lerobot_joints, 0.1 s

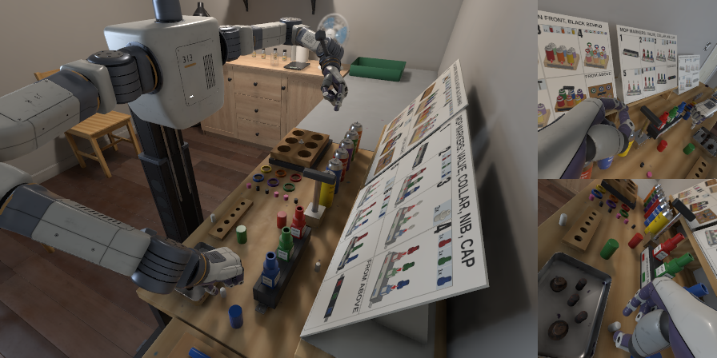R joints 84 80 -113 98 127 -46 -82, 428 -375 48, 0 0 -100, 26 97 0, 13, tips 15 27 125, 15 66 126, 6 43 75, -10 40 66, -22 39 60. L joints 92 76 -96 121 122 -33 24, 455 153 285, -26 -72 -64, -94 34 0, 0, tips 33 -78 95, 28 -110 121, 5 -40 64, -9 -38 59, -22 -37 55. Torso joints 776. Base. Camera 684 -635 601, -37 71 -60, 89 46 -1
{"right_j1.pos": 83.7, "right_j2.pos": 80.0, "right_j3.pos": -113.4, "right_j4.pos": 98.2, "right_j5.pos": 127.2, "right_j6.pos": -46.3, "right_j7.pos": -81.6, "right_grip.pos": 13, "right_thumb_x.pos": 15.0, "right_thumb_y.pos": 27.0, "right_thumb_z.pos": 124.6, "right_index_x.pos": 15.4, "right_index_y.pos": 66.3, "right_index_z.pos": 125.7, "right_middle_x.pos": 6.4, "right_middle_y.pos": 43.4, "right_middle_z.pos": 74.7, "right_ring_x.pos": -10.0, "right_ring_y.pos": 40.2, "right_ring_z.pos": 66.3, "right_little_x.pos": -21.6, "right_little_y.pos": 39.3, "right_little_z.pos": 60.0, "left_j1.pos": 91.9, "left_j2.pos": 76.1, "left_j3.pos": -95.5, "left_j4.pos": 121.0, "left_j5.pos": 121.5, "left_j6.pos": -33.5, "left_j7.pos": 23.8, "left_grip.pos": 0, "left_thumb_x.pos": 33.0, "left_thumb_y.pos": -78.1, "left_thumb_z.pos": 94.6, "left_index_x.pos": 28.4, "left_index_y.pos": -110.4, "left_index_z.pos": 121.4, "left_middle_x.pos": 5.3, "left_middle_y.pos": -40.5, "left_middle_z.pos": 64.3, "left_ring_x.pos": -9.5, "left_ring_y.pos": -37.8, "left_ring_z.pos": 58.7, "left_little_x.pos": -21.8, "left_little_y.pos": -37.2, "left_little_z.pos": 54.7, "t1.pos": 775.7, "forward.pos": 0.0, "left.pos": 0.0, "turn_left.pos": 0.0}

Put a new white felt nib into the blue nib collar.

{"right_j1.pos": 82.7, "right_j2.pos": 79.5, "right_j3.pos": -113.5, "right_j4.pos": 97.5, "right_j5.pos": 127.8, "right_j6.pos": -45.5, "right_j7.pos": -82.8, "right_grip.pos": 13, "right_thumb_x.pos": 15.1, "right_thumb_y.pos": 27.0, "right_thumb_z.pos": 124.9, "right_index_x.pos": 15.3, "right_index_y.pos": 66.4, "right_index_z.pos": 125.7, "right_middle_x.pos": 6.3, "right_middle_y.pos": 43.4, "right_middle_z.pos": 74.9, "right_ring_x.pos": -10.1, "right_ring_y.pos": 39.9, "right_ring_z.pos": 65.9, "right_little_x.pos": -21.4, "right_little_y.pos": 39.6, "right_little_z.pos": 59.6, "left_j1.pos": 91.9, "left_j2.pos": 76.0, "left_j3.pos": -95.5, "left_j4.pos": 121.0, "left_j5.pos": 121.5, "left_j6.pos": -33.5, "left_j7.pos": 23.8, "left_grip.pos": 0, "left_thumb_x.pos": 33.1, "left_thumb_y.pos": -78.1, "left_thumb_z.pos": 94.6, "left_index_x.pos": 28.4, "left_index_y.pos": -110.6, "left_index_z.pos": 121.2, "left_middle_x.pos": 5.4, "left_middle_y.pos": -40.5, "left_middle_z.pos": 64.2, "left_ring_x.pos": -9.6, "left_ring_y.pos": -37.5, "left_ring_z.pos": 58.2, "left_little_x.pos": -21.9, "left_little_y.pos": -37.1, "left_little_z.pos": 54.5, "t1.pos": 775.8, "forward.pos": 0.0, "left.pos": 0.1, "turn_left.pos": 0.0}
